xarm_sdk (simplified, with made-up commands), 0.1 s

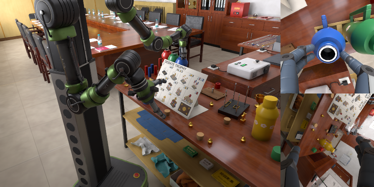R 459 -124 357, 25 76 -60, -28 65 70, 126, tips 0 -75 146, 12 74 147, -12 74 147. L 271 828 225, 1 -1 -100, -54 84 -2, 59, tips 0 39 145, 12 -37 147, -12 -37 146. Base. Camera 729 -830 776, -41 79 -46, 90 44 -5
right.set_servo_cartesian([459.0, -123.7, 356.9, 130.5, 22.5, 179.5])
right.set_gripper_position(850)
right.move_thumb(0.0, -74.9, 145.6)
right.move_index(11.5, 73.7, 146.7)
right.move_middle(-11.5, 73.7, 146.7)
left.set_servo_cartesian([271.0, 828.5, 224.6, -179.0, 0.4, -147.5])
left.set_gripper_position(397)
left.move_thumb(0.0, 39.1, 145.2)
left.move_index(11.5, -37.1, 146.8)
left.move_middle(-11.5, -36.6, 146.5)
base.move(0.0, 0.0, 0.0)

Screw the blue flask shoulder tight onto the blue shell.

right.set_servo_cartesian([458.7, -123.5, 357.1, 130.5, 22.5, 179.5])
left.set_servo_cartesian([269.9, 829.5, 226.3, -179.5, 0.0, -110.9])
left.set_gripper_position(402)
left.move_thumb(0.0, 38.9, 145.7)
left.move_index(11.5, -38.4, 146.8)
left.move_middle(-11.5, -37.7, 146.5)
base.move(-0.2, 0.1, 0.0)
